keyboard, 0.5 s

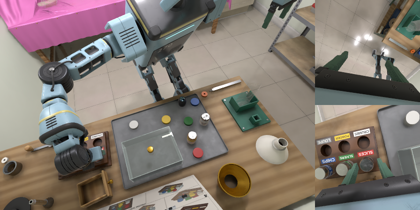R -315 693 194, -9 94 32, 96 0 28, 56. L 500 488 735, 0 100 0, -83 0 -55, 110. Base. Camera 769, -6 85 53, 100 8 0

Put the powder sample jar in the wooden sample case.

R> d67 r55 w13
